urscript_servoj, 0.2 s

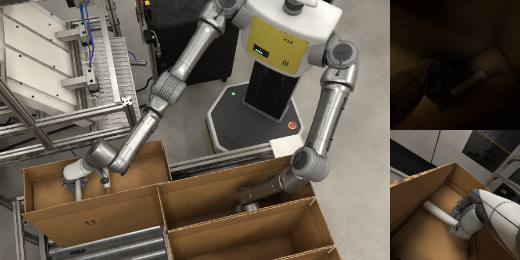R joints 67 14 3 26 -20 -59 58, 914 -374 897, 18 -2 -98, 69 -71 14, 16, tips 16 32 134, 25 64 135, 7 64 135, -11 63 132. L joints 74 27 -127 68 120 -33 -85, 606 240 562, 23 39 -89, 51 73 45, 31, tips 14 -26 134, 25 -72 135, 6 -73 135, -12 -74 131. Torso joints 686. Camera 1050 198 2368, -35 -20 -91, -52 85 1
servoj([1.1690, 0.2497, 0.0573, 0.4559, -0.3418, -1.0308, 1.0176]) # right
rq_move(215) # right
set_thumb([0.016, 0.032, 0.134]) # right
set_index([0.025, 0.064, 0.135]) # right
set_middle([0.007, 0.064, 0.135]) # right
set_ring([-0.011, 0.063, 0.132]) # right
servoj([1.2839, 0.4718, -2.2089, 1.1863, 2.0911, -0.5738, -1.4917]) # left
rq_move(179) # left
set_thumb([0.014, -0.026, 0.134]) # left
set_index([0.025, -0.072, 0.135]) # left
set_middle([0.006, -0.073, 0.135]) # left
set_ring([-0.012, -0.074, 0.131]) # left
set_torso([0.686])

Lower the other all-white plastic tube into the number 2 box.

servoj([1.1622, 0.2486, 0.0599, 0.4691, -0.3427, -1.0365, 1.0145]) # right
rq_move(252) # right
set_thumb([0.016, 0.046, 0.130]) # right
set_index([0.024, 0.057, 0.132]) # right
set_middle([0.007, 0.061, 0.134]) # right
set_ring([-0.011, 0.061, 0.131]) # right
servoj([1.2830, 0.4710, -2.2083, 1.1847, 2.0912, -0.5743, -1.4924]) # left
rq_move(177) # left
set_thumb([0.015, -0.026, 0.134]) # left
set_index([0.025, -0.074, 0.135]) # left
set_middle([0.006, -0.074, 0.135]) # left
set_ring([-0.011, -0.075, 0.131]) # left
